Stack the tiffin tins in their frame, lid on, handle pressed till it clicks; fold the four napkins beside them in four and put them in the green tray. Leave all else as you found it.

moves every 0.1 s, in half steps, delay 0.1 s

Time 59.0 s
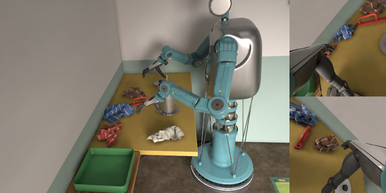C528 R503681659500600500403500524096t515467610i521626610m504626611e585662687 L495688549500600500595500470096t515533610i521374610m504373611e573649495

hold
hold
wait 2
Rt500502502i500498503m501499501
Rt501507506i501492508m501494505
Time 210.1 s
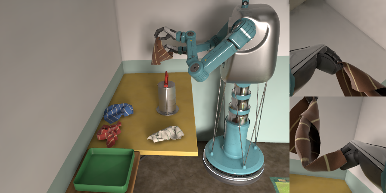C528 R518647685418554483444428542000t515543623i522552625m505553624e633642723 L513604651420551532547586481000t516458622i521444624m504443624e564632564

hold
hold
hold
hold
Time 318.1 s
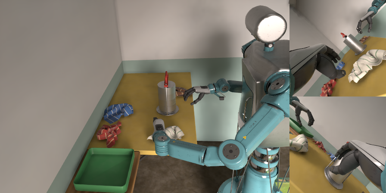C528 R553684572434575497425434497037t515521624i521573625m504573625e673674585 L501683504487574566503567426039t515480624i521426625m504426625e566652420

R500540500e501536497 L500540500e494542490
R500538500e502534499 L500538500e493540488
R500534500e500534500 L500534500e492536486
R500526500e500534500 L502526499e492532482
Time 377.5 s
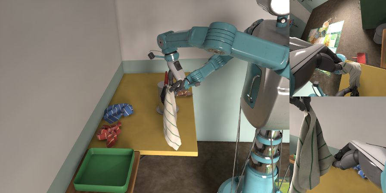C528 R514657527456574450411457515000t514539625i523549625m504547625e602635605 L521623500479595523435468569000t512459625i524454624m504450627e557555453

hold
hold
hold
R503496505505502501500 L499502498501514502500
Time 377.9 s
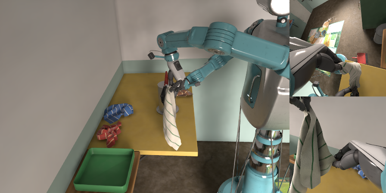C528 R514657527456574450411457515000t514539625i523549625m504547625e602635606 L521623500479595523435468569000t512459625i524454624m504450627e556555453

R507494512509504504500 L498506497501528502500
R511492514510504506500 L498506497501534502500
R509492515512504505500e502494511 L498506497500534500500
R508492514512504505500e499492510 L498506497500534500500e501494495
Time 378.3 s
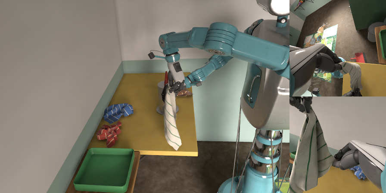C528 R515655530452576456413454515000t514539625i523549625m504547625e603635607 L521624499483595528450467580000t512459625i524454624m504450627e556555451

R508492514512504505500 L498508497503532501500
R508492514510504506500 L498506497503532501500
R508492514510502506500 L501506497500534500500
R507492512510502506500 L499506498497532502500
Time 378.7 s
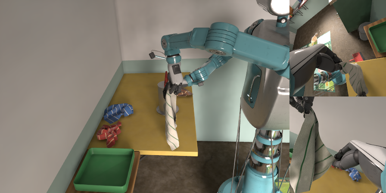C528 R517654533448578464415449513000t514539625i523549625m504547625e603634608 L521625499490594532471466590000t511459625i524454624m504450627e557554450

R508490509509504504500 L497506499492532502500
R508488509509504504500 L497506499491532501500
R508488509509502504500 L498506501491530501500
R508490509509502504500 L498506501489530502500
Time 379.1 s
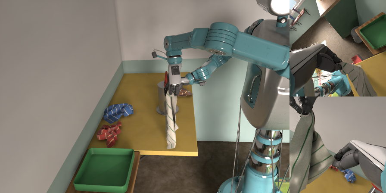C528 R519651536445578471417446511000t514539625i523549625m504547625e604633610 L521627498497596529494471596000t511459625i524454624m504450627e557554450

R506490510509502504500 L497506499489532502500
R506488510509502504500 L497506499492532502500e495512499
R508488509509504504500 L497506499492530502500
R507490508509504504500 L497506499491530501500
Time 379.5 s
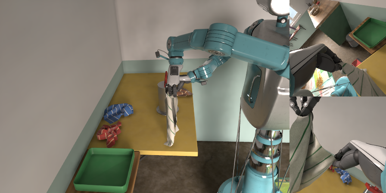C528 R520649538442578477418443508000t514539625i523549625m504547625e604633611 L521628498502597522517478596000t511459625i524454624m504450627e556555451

R507490508508502505500 L498506501489530502500
R508488509508502505500 L498506501490532503500
R508488509509502504500 L498506501492532502500
R508490509509504504500 L499506498491530501500
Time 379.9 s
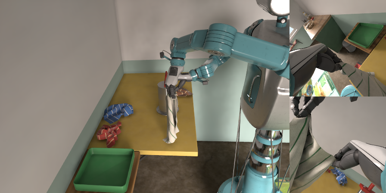C528 R522647540439578483421440507000t514539625i523549625m504547625e605632612 L520629498504599514539485591000t511459625i524455624m504450627e556555452

R506490510509504504500 L499508498489530502500
R507488508506502503500 L501508502491532505500e497506495
R506486506505502501500 L501506502493532509500e496508486
R506486506505502501500 L500506500492530510500
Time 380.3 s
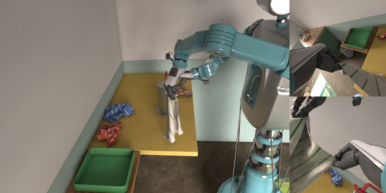C528 R523644542437577489422437505000t514539625i523549625m504547625e605632612 L520631498504600506559492580000t511459625i523455624m504450627e556556451

R506484506506502503500e494490506 L499506498492530510500
R504484507506502503500 L500506500493530511500
R506486506504502502500 L500506500494530510500
R508486505504502502500 L502508499493532509500
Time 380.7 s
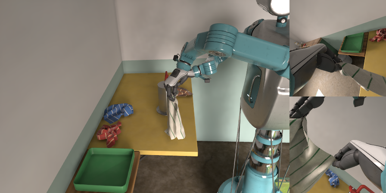C528 R524641544436576493423436503000t514539625i523549625m504547625e604630613 L520632498497600501576502565000t511459625i523455624m504450627e556555449

R506486506506502503500 L502508499492532510500
R506486506506502503500 L501508502492530510500
R506486506505502501500 L500506500492530510500
R506486506505502501500 L502506499493530511500
